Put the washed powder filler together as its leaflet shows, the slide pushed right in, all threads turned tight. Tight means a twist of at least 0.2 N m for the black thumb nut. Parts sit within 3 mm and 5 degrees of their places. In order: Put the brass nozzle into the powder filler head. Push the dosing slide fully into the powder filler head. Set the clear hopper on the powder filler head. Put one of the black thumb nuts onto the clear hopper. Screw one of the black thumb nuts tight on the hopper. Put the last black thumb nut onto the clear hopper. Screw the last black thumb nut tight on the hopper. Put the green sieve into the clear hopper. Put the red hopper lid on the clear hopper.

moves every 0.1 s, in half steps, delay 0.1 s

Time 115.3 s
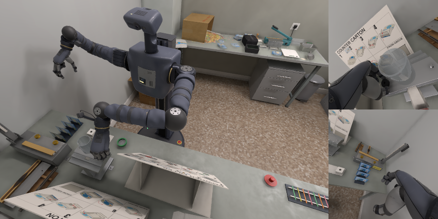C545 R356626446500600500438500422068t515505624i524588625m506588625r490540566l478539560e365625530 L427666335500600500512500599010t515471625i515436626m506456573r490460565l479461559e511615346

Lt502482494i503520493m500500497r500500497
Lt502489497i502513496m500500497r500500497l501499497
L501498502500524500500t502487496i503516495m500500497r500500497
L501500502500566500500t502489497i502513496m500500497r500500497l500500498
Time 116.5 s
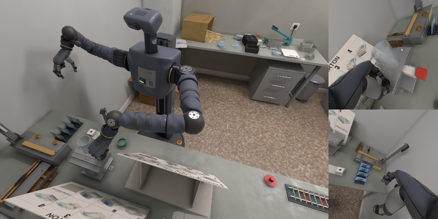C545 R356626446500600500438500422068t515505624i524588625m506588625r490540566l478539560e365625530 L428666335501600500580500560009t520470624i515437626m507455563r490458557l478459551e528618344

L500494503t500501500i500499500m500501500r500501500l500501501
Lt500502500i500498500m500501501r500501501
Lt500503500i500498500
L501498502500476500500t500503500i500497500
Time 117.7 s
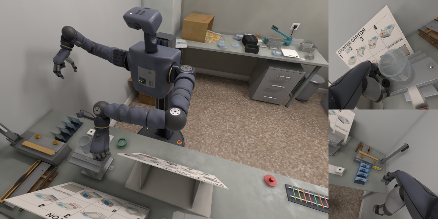C545 R356626446500600500438500422068t515505624i524588625m506588625r490540566l478539560e365625531 L428666335500600500512500599018t516476624i515429625m507457572r490459564l479461558e511616346

Lt499495500i500504500m499500502r500501502
L497504500
L500504500i500504500
Lt500496500i500504500
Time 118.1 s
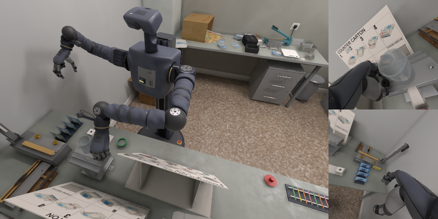C545 R356626446500600500438500422068t515505624i524588625m506588625r490540566l478539560e365625531 L427666335500600500512500599013t515472624i515432625m506457574r490460566l479461559e511616346

Lt500501500i500504500
Li500505500
Lt500494499i500505499m500500499
Lt501484496i502514496m500500497r500500497l500499498
Lt502478493i503520492l501500497
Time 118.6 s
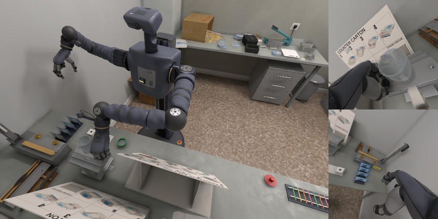C545 R356626446500600500438500422068t515505624i524588625m506588625r490540566l478539560e365625531 L428666335500600500512500599010t515472624i515435626m506457574r490460566l479461559e511616346

Lm500500497r500500497l501500497
L500500500500524500500t502478493i504521493m500500497r500500497l501499498e524492495
L500500500500566500500t501476492i504523492m500500497l500500498
L500500500501596502500t500475491i504524491m500500497r500500497l500500498
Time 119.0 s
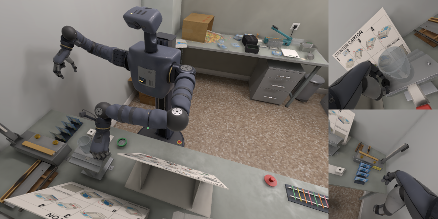C545 R356626446500600500438500421068t515505624i524588625m506588625r490540566l478539560e365625531 L428666335501600500526500596009t517470624i515436625m506457570r491460562l479460556e512615346

L500502500501604502500m500500497l500500498e579512493
L503500498500580500500t496477491m500500497r499500497l500499498
L500500497500540500500
L499500498t493478492m500500497r500499498l500499498
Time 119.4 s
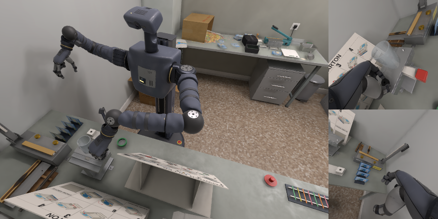C545 R357626446500600500438500422068t515505624i524588625m506588625r490540566l478539560e365625531 L428666335501600500579499562007t522468624i515436625m506457566r490460559l479460553e527617344

hold
L500500500501500502500
Lt491478491i505525490m500499499r499499499l500499499
hold
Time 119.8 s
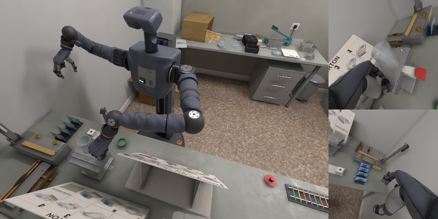C545 R356626446500600500438500422068t515505624i524588625m506588625r490540566l478539560e365625531 L428666335500600500580500560007t522468624i515436625m506457563r490459557l478459552e528617344

L500498500t495488497i501513496r500499500
L502496496t503500500i493498500m500501501r501501501l500501501
Lt505502500i495495500
L506496491t504503500i498495500
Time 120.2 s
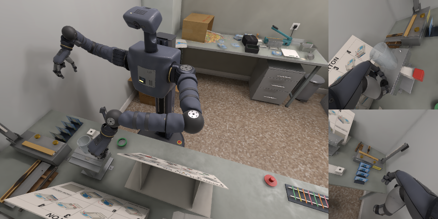C545 R356626447500600499438500422068t515505624i524588625m506588625r490540566l478539560e365625531 L427666336500600501580500560008t519470624i517437625m506456563r491459557l478459552e528617344

L504498495500476500500t501503500i498496500
L502500499499432498500t498505500i498495500m500500502r500500502l501500501e460486502
L497500502499404498500t496504500i499497500m500500506r499500504l500500503
L497498502499396498500t496503500m500500506r500501504l500501503
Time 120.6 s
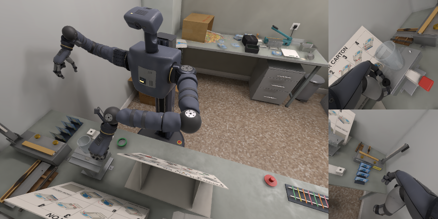C545 R357626446500600500438500421068t515505624i524588625m506588625r490540566l478539560e365625531 L428666335500600501556499583016t520474624i515430625m506457565r491460559l478459553e524616344

L498498501499418498500t496501500m500500506r500500505e428490512
L502500499499462498500m500500505r500500504l500500502
Lm500500502
L503500500500498500500m500499502r500500502l501500502
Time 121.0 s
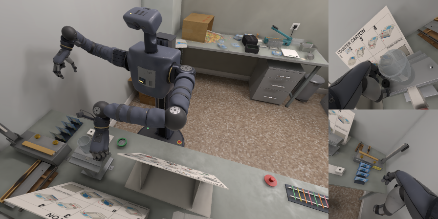C545 R356626446500600500438500422068t515505624i524588625m506588625r490540566l478539560e365625530 L427665335500600500513500599018t516476624i515430625m506457573r490460564l478460556e511614346

hold
Ll500500502
L500502500t499495500i500505500l500501502
L500504500
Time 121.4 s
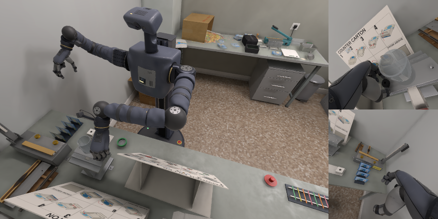C545 R356626446500600500438500422068t515505624i524588625m506588625r490540566l478539560e365625530 L427666335500600500512500599017t515475624i515431625m506456574r491460566l478460559e510614346

L502504499i500505500
Lt500496500i500505500
Lt500501500i500505500
Lt500496499i500504499
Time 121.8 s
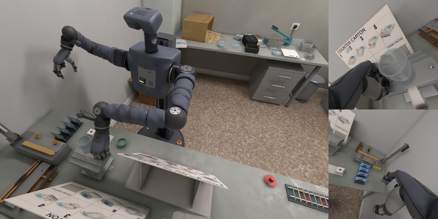C545 R356626446500600500438500422068t515505624i524588625m506588625r490540566l478539560e365625530 L428666335500600500512500599011t515472625i515435626m506456574r491460566l478461559e510614346

Lt501487496i502513495m500500498r499500498l501500498
Lt502478493i504521492m500500497r500500497
Lt502476491i504523491m500500497r500500497l501500497
Lm500500497r500500497
L500500500500524500500m500500497r500500497l501500498
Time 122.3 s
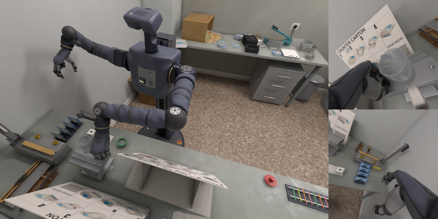C545 R356626446500600500438500422068t515505624i524588625m506588625r490540566l478539560e365625530 L428666335500600500512500599008t515470624i515437625m506456571r490460563l479461557e510615346

L500500500500568500500t502477492i504523491m500500497r500500497l500500498
L500500500501596502500m500500497r500500497l500500498
L498500501501604502500e579506493
L497500502501582502500t494477492m500500497r500499498l500499498
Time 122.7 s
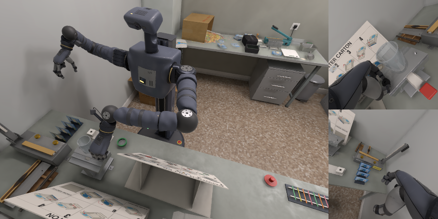C545 R357626446500600500438500421068t515505624i524588625m506588625r490540566l478539560e365625530 L428666335501600500560499580008t522470624i515437625m507456567r491460559l479461554e521616344

L495498503501540502500
Lt489479492i504524490m500500497r499499498l500499498
hold
L503500498498500501500
